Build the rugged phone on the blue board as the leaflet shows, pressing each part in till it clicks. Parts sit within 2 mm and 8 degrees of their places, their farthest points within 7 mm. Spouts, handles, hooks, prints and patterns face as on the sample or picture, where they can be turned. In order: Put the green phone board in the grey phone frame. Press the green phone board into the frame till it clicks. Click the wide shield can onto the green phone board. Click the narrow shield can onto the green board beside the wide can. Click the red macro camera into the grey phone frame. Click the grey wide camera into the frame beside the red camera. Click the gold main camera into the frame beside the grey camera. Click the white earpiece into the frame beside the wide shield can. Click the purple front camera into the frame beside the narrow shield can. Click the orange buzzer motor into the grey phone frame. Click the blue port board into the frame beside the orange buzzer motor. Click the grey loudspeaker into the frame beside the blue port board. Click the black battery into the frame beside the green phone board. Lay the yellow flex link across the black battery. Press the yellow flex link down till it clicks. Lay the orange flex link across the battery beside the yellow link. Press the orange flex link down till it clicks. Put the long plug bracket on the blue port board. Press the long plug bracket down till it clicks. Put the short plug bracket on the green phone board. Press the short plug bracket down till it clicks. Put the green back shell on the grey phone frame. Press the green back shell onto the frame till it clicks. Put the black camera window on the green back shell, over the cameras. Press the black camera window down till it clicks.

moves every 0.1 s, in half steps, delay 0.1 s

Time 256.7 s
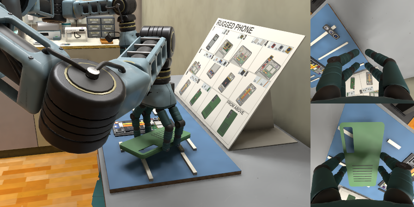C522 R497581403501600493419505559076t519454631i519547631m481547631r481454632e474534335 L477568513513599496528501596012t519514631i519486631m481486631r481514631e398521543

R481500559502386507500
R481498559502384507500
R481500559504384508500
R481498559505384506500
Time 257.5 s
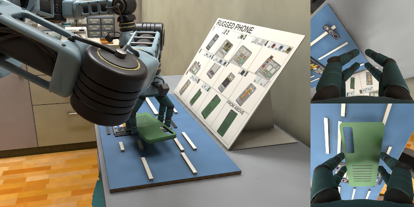C522 R492581422500600497419498441076t519454631i519547631m481547631r481454632e480531350 L477568513513599496528501596012t519514631i519486631m481486631r481514631e398521543

R482498557503384503500
R483500555503390503500
R484498551504398501500
R486500544504410501500
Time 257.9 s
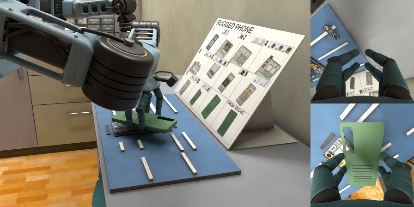C522 R490581432500600498468498405076t519454631i519547631m481547631r481454632e482529358 L477568513513599496528501596012t519514631i519486631m481486631r481514631e398521543

R488502538504422501500
R490512531504436501500
R490520524504450501500
R493522517503464499500
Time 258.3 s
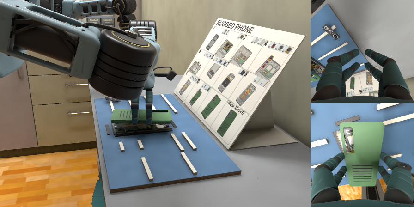C522 R488582438500600499506499400076t519454631i519547631m481547631r481454632e482528362 L477568513513599496528501596012t519514631i519486631m481486631r481514631e398521543

R494520511503476499500
R496514505
R498508499502494501500
hold
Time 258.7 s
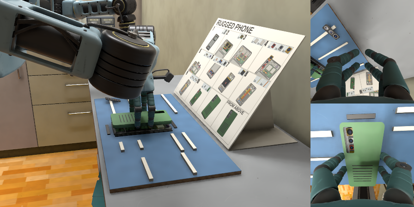C522 R487586440500600500523500403076t519454631i519547631m481547631r481454632e482529364 L477568513513599496528501596012t519514631i519486631m481486631r481514631e398521543

R499500497
hold
hold
R500504494
R502508488498498499500
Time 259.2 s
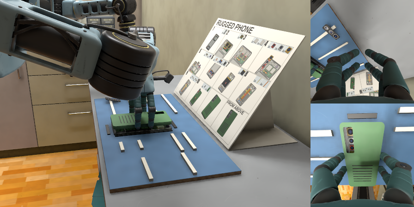C522 R487586440500600500524500403076t519454631i519547631m481547631r481454632e482529364 L477568513513599496528501596012t519514631i519486631m481486631r481514631e398521543

R502512488
R501514490
R500512494
R499510496
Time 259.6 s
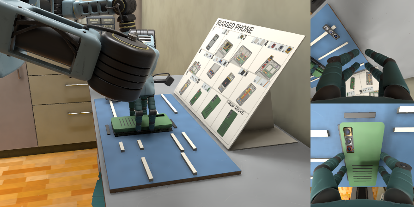C522 R488588439500600500525500403076t519454631i519547631m481547631r481454632e481530363 L477568513513599496528501596012t519514631i519486631m481486631r481514631e398521543

hold
Rt500502500i500497500m500496500r500503500
Rt500501500i500499500m500499500r500501500
Rt500499500i500501500m500501500r500499500
Rt500497500i500503500m500504500r500497500
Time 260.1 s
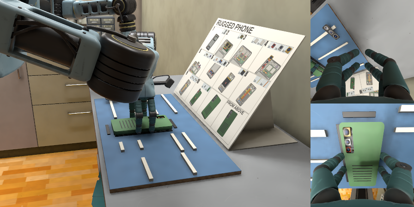C522 R488589439500600499525500403077t519453631i519547631m481547631r481453631e481530363 L477568513513599496528501596012t519514631i519486631m481486631r481514631e398521543

Rt500496500i500504500m500504500r500496500
Rm500503500r500497500
Rt500498500
hold
hold
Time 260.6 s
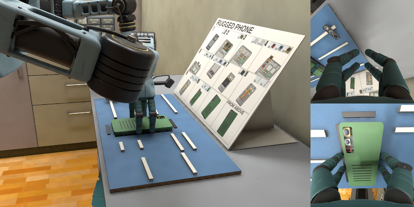C522 R488589439500600499525499403085t519449631i519551631m481550631r481450631e481530363 L477568513513599496528501596012t519514631i519486631m481486631r481514631e398521543

R499494497
R497486497
R497482497
R499480497m500501500
R499484497
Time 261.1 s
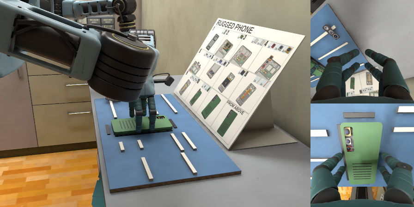C522 R488587439500600499525499403085t519449631i519551631m481551631r481450631e482529363 L477568513513599496528501596012t519514631i519486631m481486631r481514631e398521543

hold
hold
hold
Rt500506500i500495500m500495500r500505500
Rt500512500i500489500m500489500r500511500
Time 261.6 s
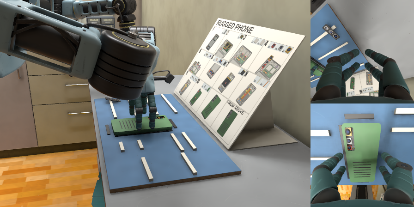C522 R488586439500600499525499403085t519449631i519551631m481551631r481450631e482529363 L477568513513599496528501596012t519514631i519486631m481486631r481514631e398521543

Rt500512500i500489500m500489500r500511500
Rt500512500i500489500m500489500r500511500
Rt500505500i500491500m500490500r500509500
Rt500505500i500495500m500496500r500504500
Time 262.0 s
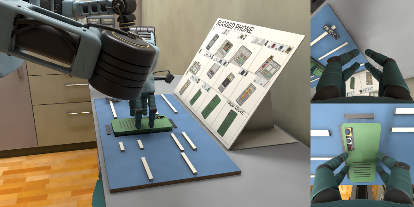C522 R488586439500600499525499403061t519462631i519540631m481540631r481460632e482529363 L477568513513599496528501596012t519514631i519486631m481486631r481514631e398521543

Ri500496500m500496500r500504500
Rt500504500i500495499m500495499r500505499
Rt500501500i500499500m500499500r500501500
R499502497i500499500m500499500r500501500
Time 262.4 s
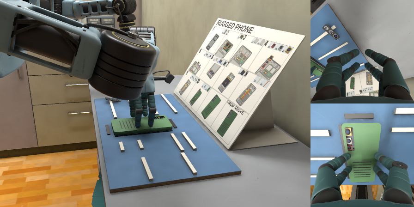C522 R488586439500600499525499403049t519468631i519533631m481533631r481467631e482529363 L477568513513599496528501596012t519514631i519486631m481486631r481514631e398521543

R499504497
R499508497
R499508497
R499510497
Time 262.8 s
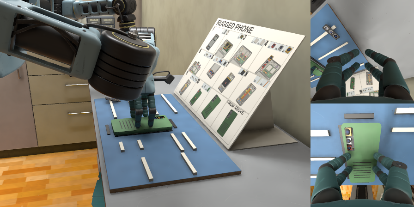C522 R488586439500600499525499403049t519467631i519533631m481533631r481467631e482529363 L477568513513599496528501596012t519514631i519486631m481486631r481514631e398521543

R499514497
R499520497t500499500
R499524497r500499500
R499524496498500499500
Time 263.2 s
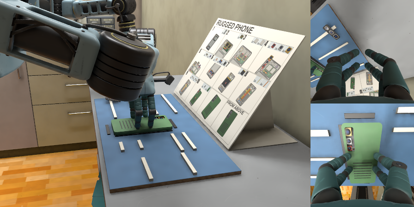C522 R488587439500600501525501403048t519468631i519533631m481533631r481468631e482529362 L477568513514599496528501596012t519514631i519486631m481486631r481514631e398521543

Rt500497501r500498501
hold
Ri500501500r500498501
hold
Rt500497501r500497501
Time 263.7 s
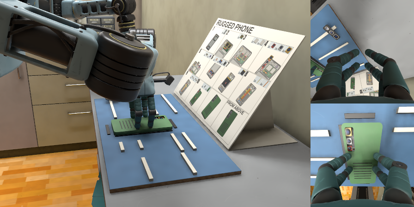C522 R488587439500600502525502403048t519468630i519532631m481533631r481468630e482530362 L477568513514599496528501596012t519514631i519486631m481486631r481514631e399521542

hold
Rt500496502r500497502
hold
R499526497
R499528497t500495501
R499530497t500495501r500496501
R499532497
R499534497
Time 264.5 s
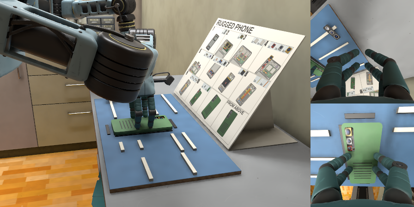C522 R488587439500600502525502403048t519468631i519533631m481533631r481468631e481530362 L476568513514599496528500596012t519514631i519486631m481486631r481514631e399521542

Rr500496502
Rt500494502m500501501
Rr500495502
Rt500494501
Rt500493501
hold
Ri500501501
R499532497r500494501
R499522497t500493501
R499510497
